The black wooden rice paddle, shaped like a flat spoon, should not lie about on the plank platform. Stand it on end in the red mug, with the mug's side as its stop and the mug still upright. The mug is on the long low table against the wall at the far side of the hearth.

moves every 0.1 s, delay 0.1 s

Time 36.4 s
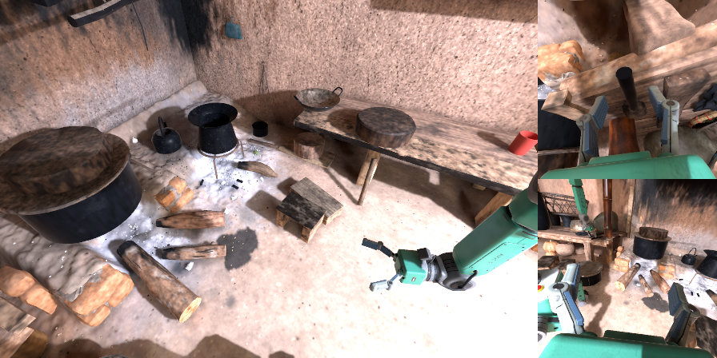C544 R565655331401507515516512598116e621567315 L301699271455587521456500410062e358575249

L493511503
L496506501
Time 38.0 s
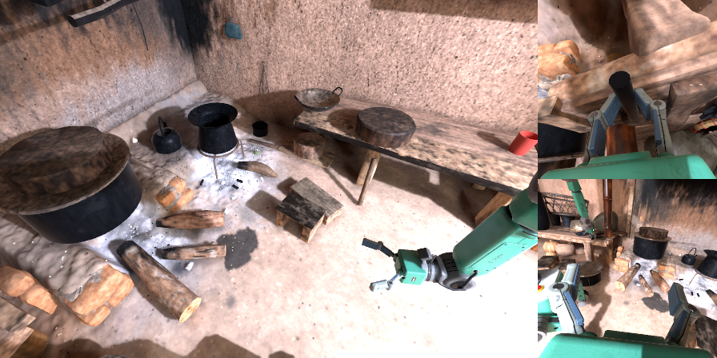C544 R566655331401507515516512598116e622567315 L299702272456587521456500410023e360579247

R502492494 L509476496
R503489492 L514465495
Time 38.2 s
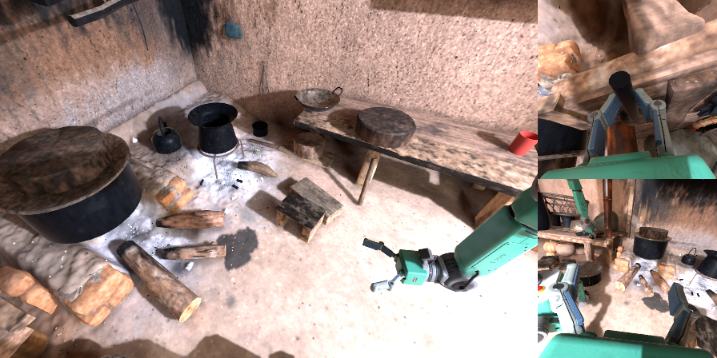C544 R566654330401507515516512598116e623565315 L301698271455587522456500410023e358573250

R503487490 L519456495
R503486489 L525451497
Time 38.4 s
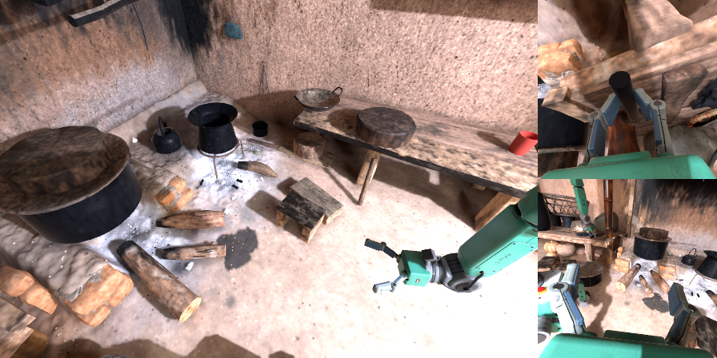C544 R566651328401507515516512598116e625563315 L304690270455587522456500410023e356563253

R503486489 L531451501500499499500
R504487489 L536455506499497495500
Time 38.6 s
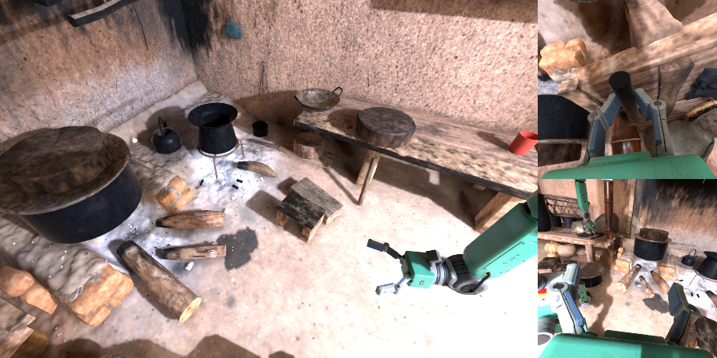C544 R567648325401507515516512598116e627560314 L312678270456587521457500410023e355551257

R504486489 L540459511499494490500
R504486490 L544465516499492486500
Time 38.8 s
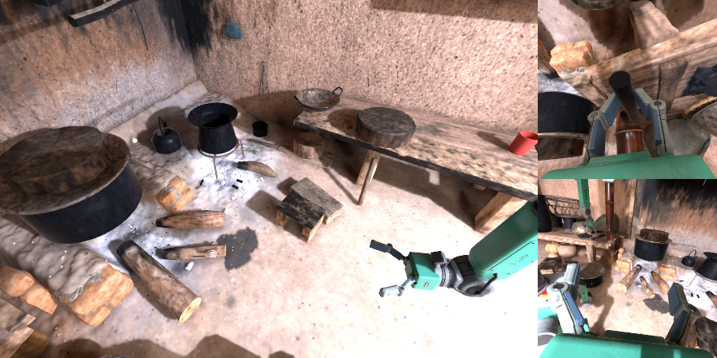C544 R567645323401507515516512598116e629558313 L320670272462591519461503408023e356540260

R503486490 L547471519499491484500
R502488490 L548475523498491484500
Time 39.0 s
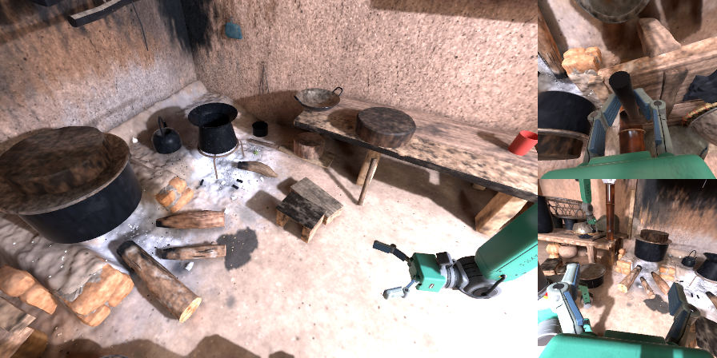C544 R568644322401507515516512598116e631555312 L327666275469594517466506406023e358532262

R502490492 L549477525498491484500
R502492494 L550479526499491484500
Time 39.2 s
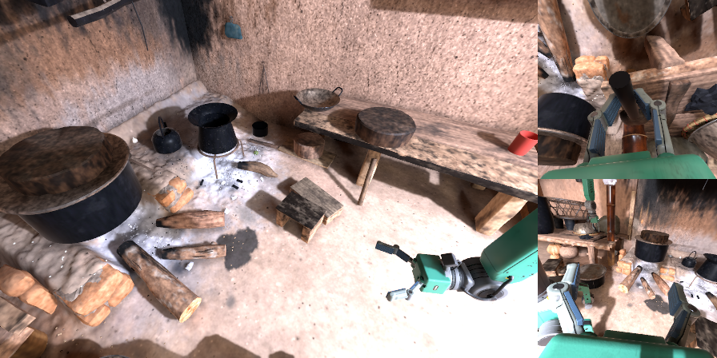C544 R568642320401507515516512598116e632554311 L337662280479597513473507404023e361526265

R502494495 L550479526499491484500
R500496497 L549479526499491483500
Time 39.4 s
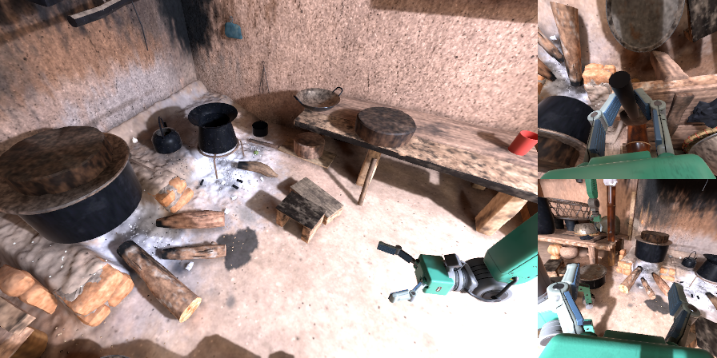C544 R568641319401507515516512598116e633553310 L347658285489599511481509402023e364521267

L549479526499491483500
L549479525499491484500
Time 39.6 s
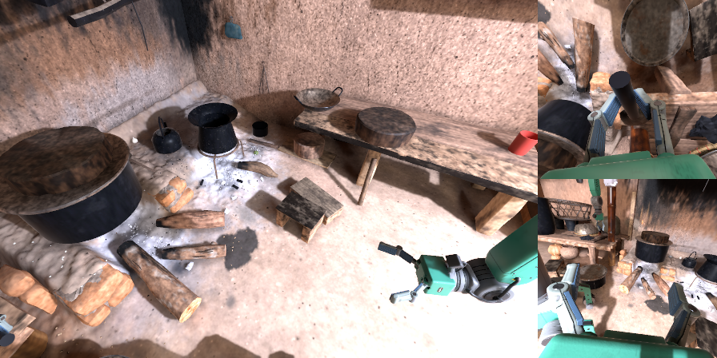C544 R568640319401507515516512598116e633552310 L357654290500599510488510401023e366517268

L549479525499491484500
L548479525499491484500
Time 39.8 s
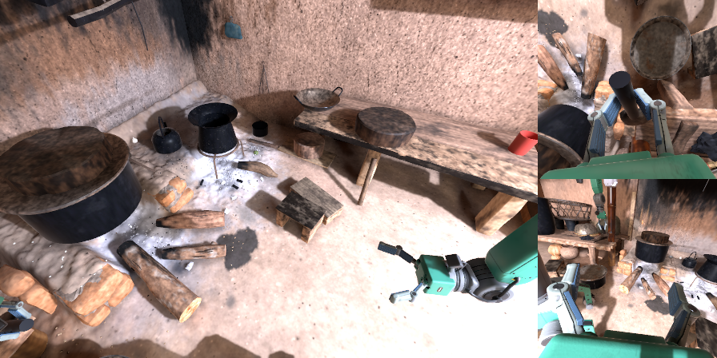C544 R568640319401507515516512598116e633553310 L369649297513599509498510401023e368514269

L548479525499491484500
R500498499 L548478525499491484500
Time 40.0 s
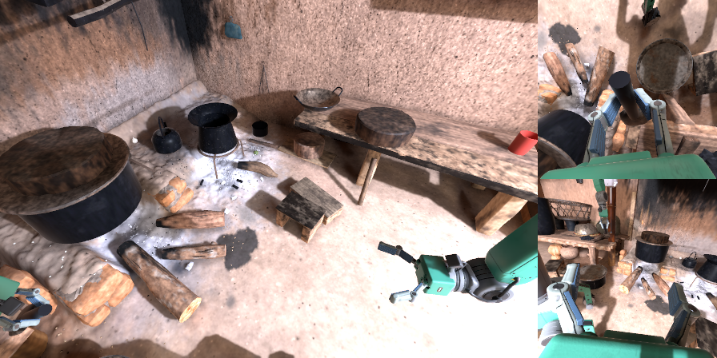C544 R568640319401507515516512598116e633553310 L379645302523597510505509401023e370512270

L548478525499491484500
L548479524499491484500
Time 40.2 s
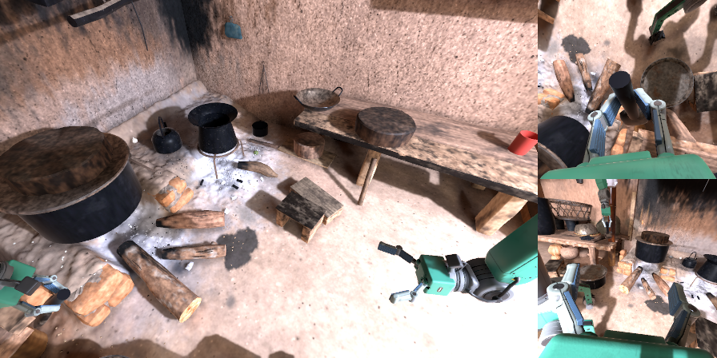C544 R568640319401507515516512598116e633552310 L387641306531595510511507401023e372510271

L548479525499491484500
L545480523499491485500
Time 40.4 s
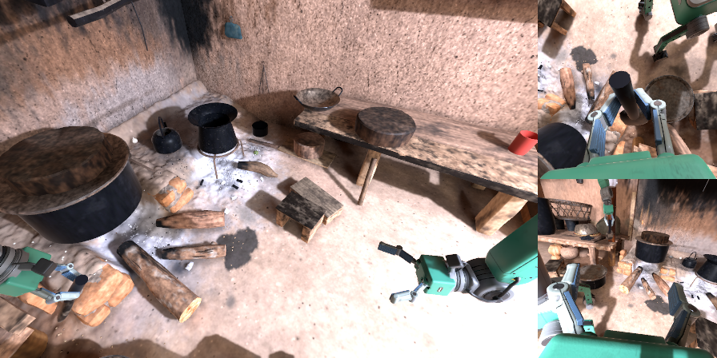C544 R568640319401507515516512598116e633552310 L397637311540591511518504402023e373510272

L540481521499492487500
L531485516500493489500
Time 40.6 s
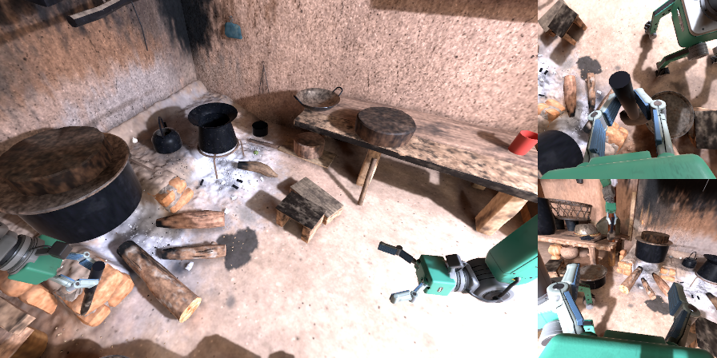C544 R568640319401507515516512598116e633552310 L405634316548587513524501403023e374510273

L521489511500496492500e497506500
L511494505500498496500
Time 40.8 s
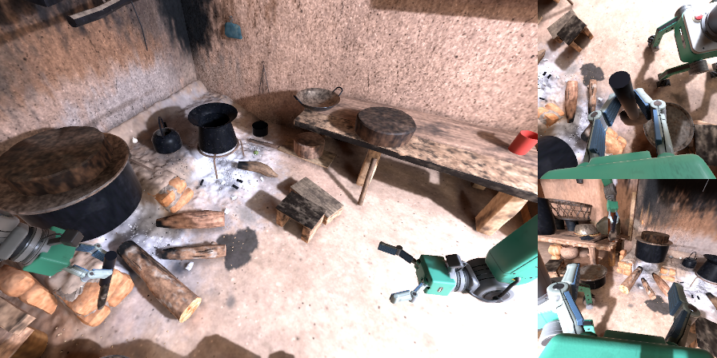C544 R568640319401507515516512598116e633552310 L410632318553584515527500404023e373510272

hold
hold
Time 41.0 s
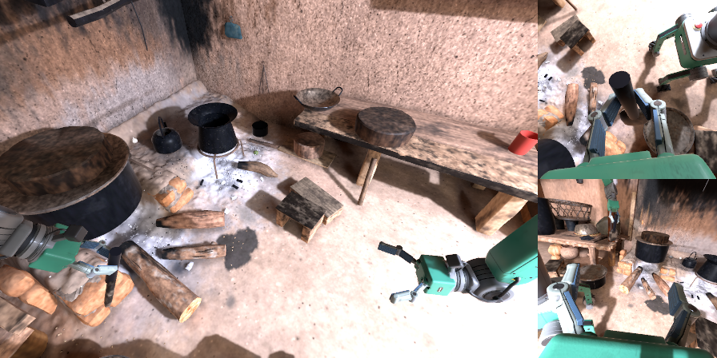C544 R568640319401507515516512598116e633552310 L411631319553583515528499404023e373510272

hold
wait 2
R499497498 L499500499
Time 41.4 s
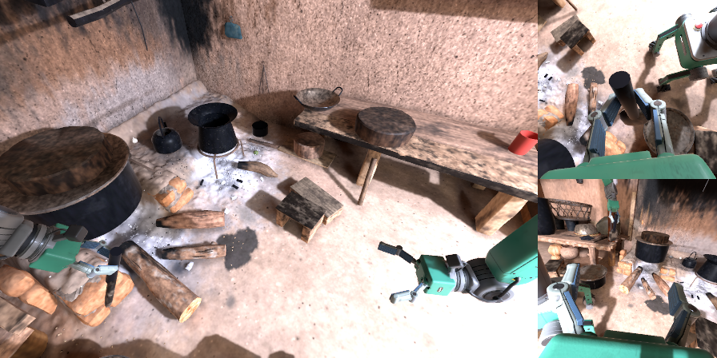C544 R568640319401507515516512598116e633552310 L411631319553583515528499404023e373511272

L498500498
hold
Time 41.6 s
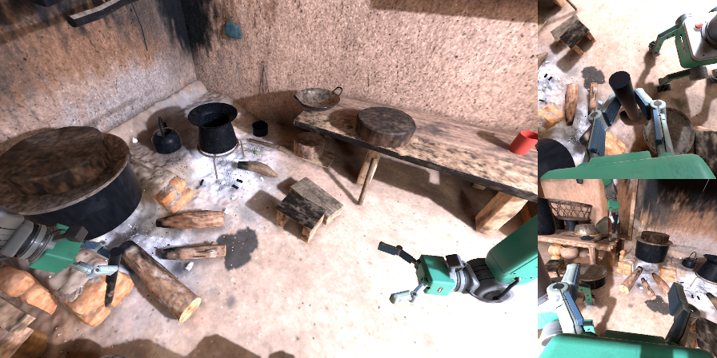C544 R568640318401507515516512598116e633552310 L411632319553583515528499404023e373511272

hold
hold
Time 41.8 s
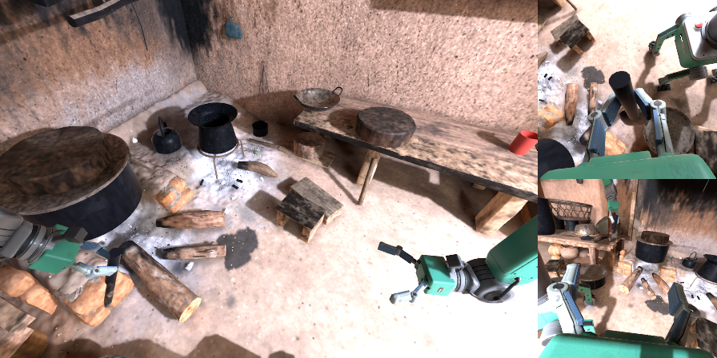C544 R568640318401507515516512598116e633552310 L411632319553583515528499404023e373511272

hold
B501499499
B503497498
B507493496
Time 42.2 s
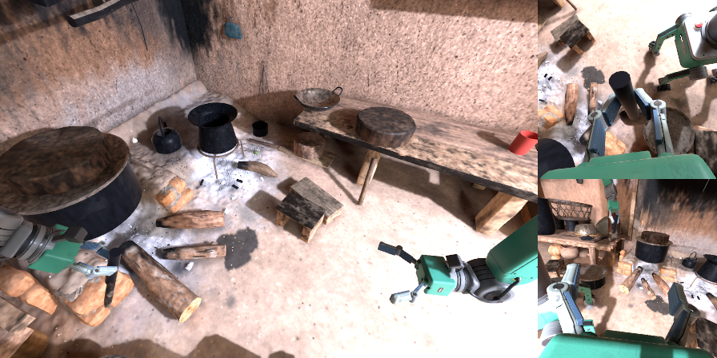C544 R568640319401507515516512598116e633552310 L411632319553583515528499404023e373511273

B510490494
R501499500 B513487491
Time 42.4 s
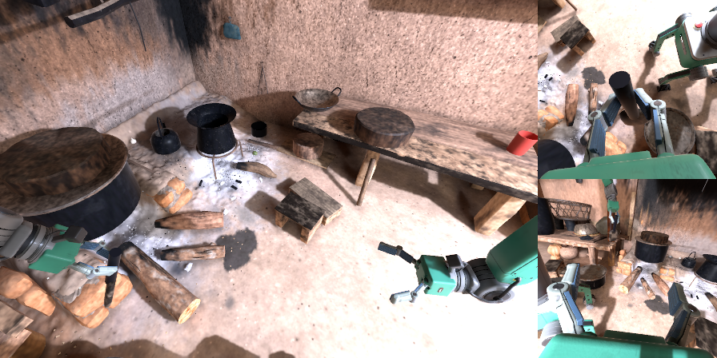C544 R569640319401507515516512598116e634552310 L411632319553583515528499404023e374511273

L502498500 B515484489
B518481488
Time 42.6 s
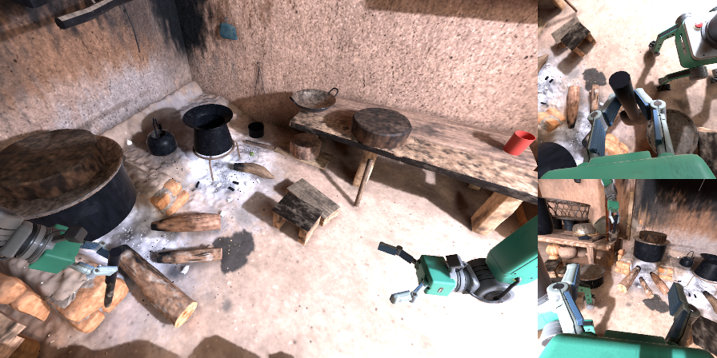C544 R568640319401507515516512598116e635552311 L411632319553583515528499404023e375511274

B521478486
B524476484
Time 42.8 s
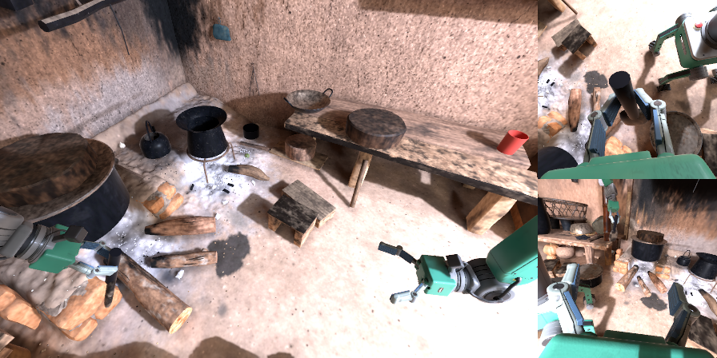C544 R568640319401507515516512598116e635552311 L411632319553583515528499404023e375511275

B526473482
B528470480
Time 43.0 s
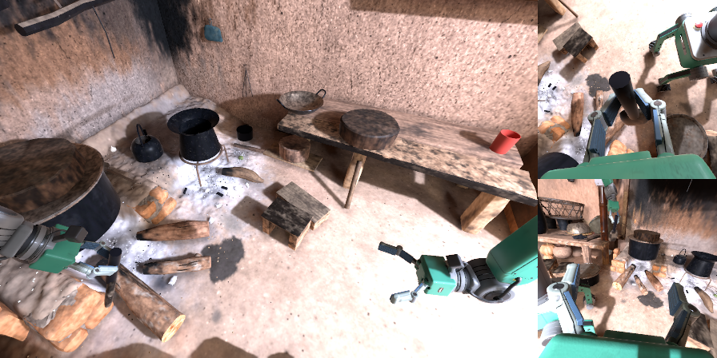C544 R568640319401507515516512598116e635552311 L411632319553583515528499404023e375511275

B531467479
B534465477
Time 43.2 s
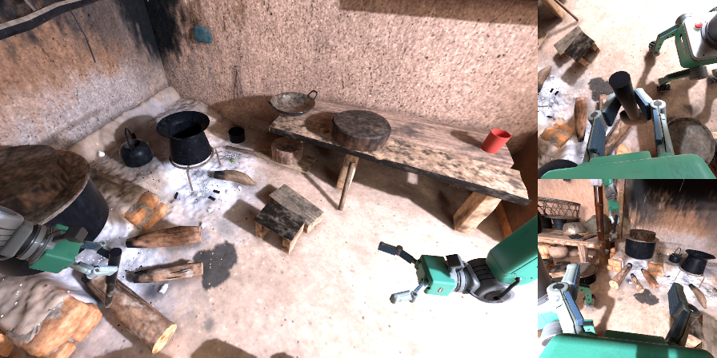C544 R569640319401507515516512598116e634552310 L411632319553583515528499404023e374511273

B536463476
B538460474
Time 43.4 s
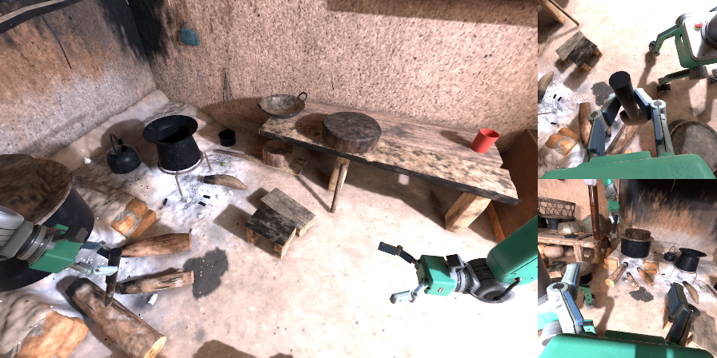C544 R568640319401507515516512598116e634552310 L411632319553583515528499404023e374511273

B539458472
B541455471
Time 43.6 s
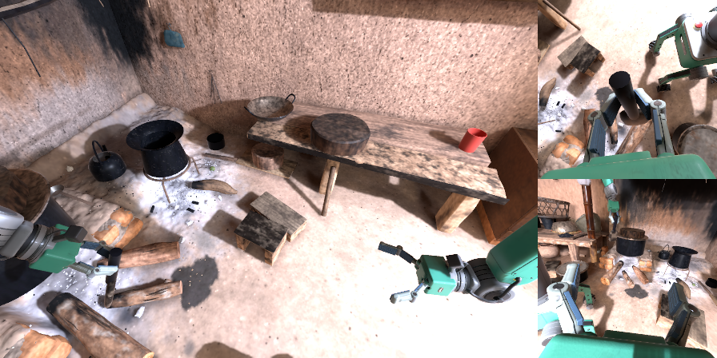C544 R569640319401507515516512598116e636552311 L411632319553583515528499404023e376511277

B543453470
B546452469
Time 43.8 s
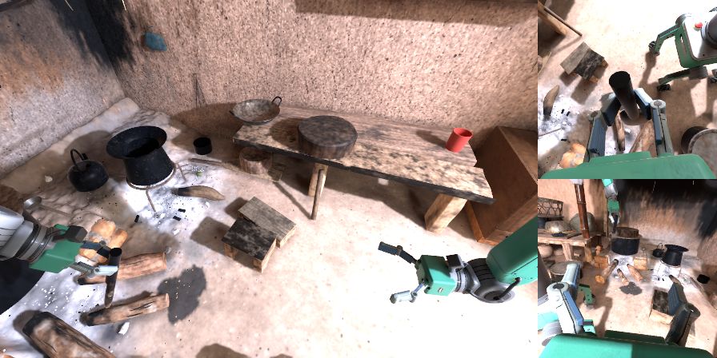C544 R569640319401507515516512598116e637552312 L411632319553583515528499404023e376511277

B547450467
B548449466
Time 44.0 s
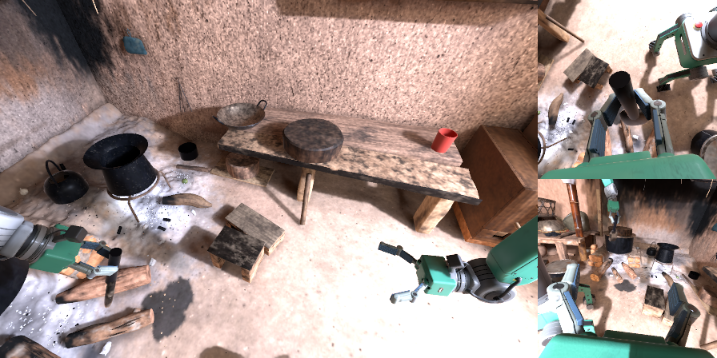C544 R568640319401507515516512598116e634552310 L411632319553583515528499404023e374511273

B549447466
L501498499501499500500 B551446465
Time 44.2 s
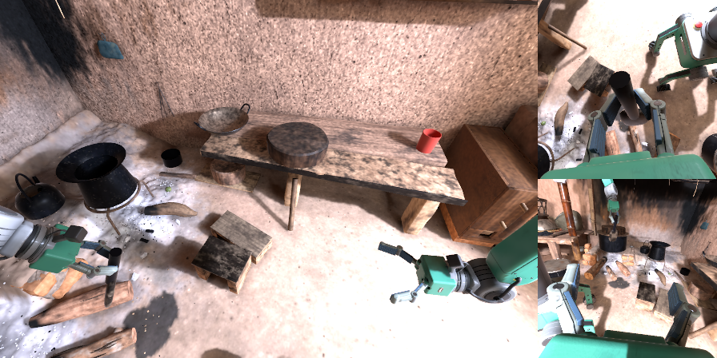C544 R568640319401507515516512598116e634552310 L411632319553583515528499404023e374511273

B552444464
L501498500500500500500 B553443463
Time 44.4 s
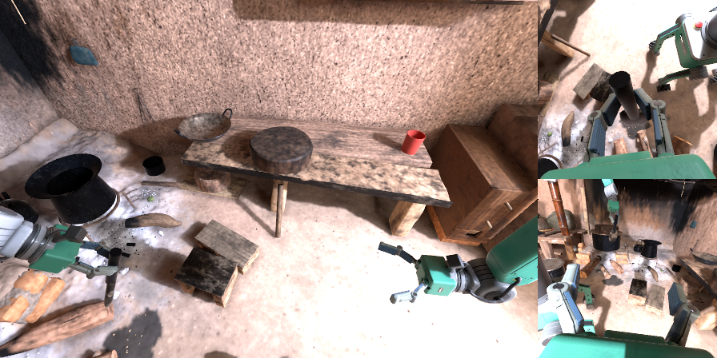C544 R569640319401507515516512598116e634552310 L411632319553583516529500404023e373511272

B553442463
B554441462
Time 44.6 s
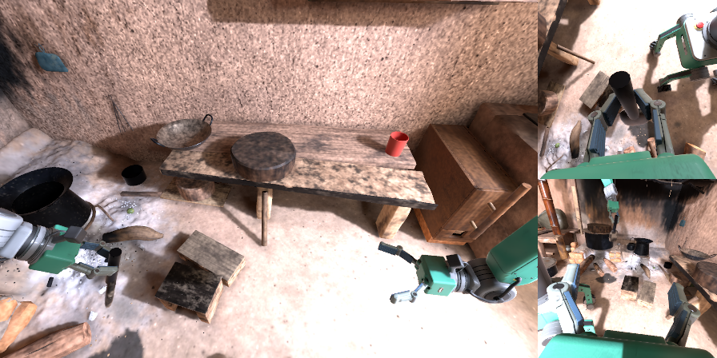C544 R569640318401507515516512598116e634552310 L411632319554583515528499404023e373511272

B555441462
B555440461
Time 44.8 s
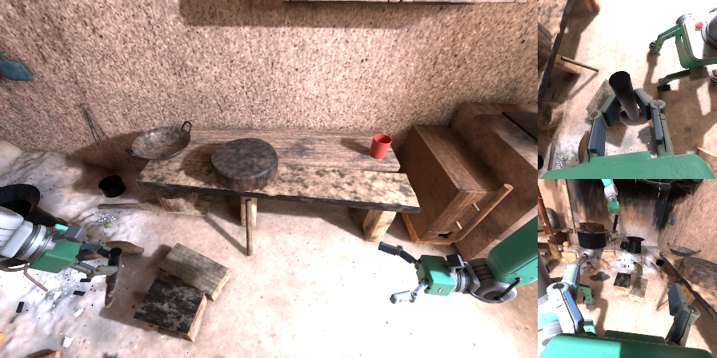C544 R569640319401507515516512598116e637552312 L411632319554583515528499404023e376511278

B555440461
B555440461
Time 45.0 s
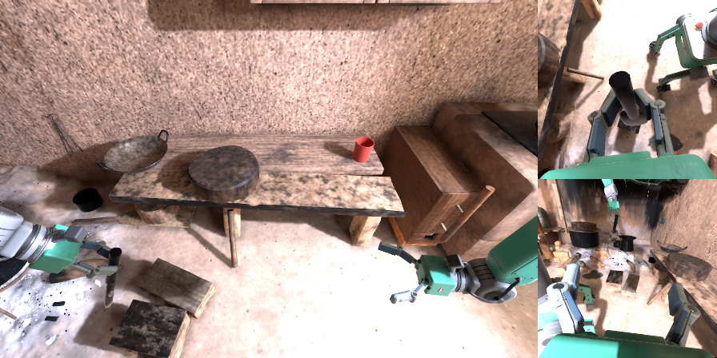C544 R569640318401507515516512598116e637552311 L411632319554583515528499404023e376511277

B555441462
B555441462
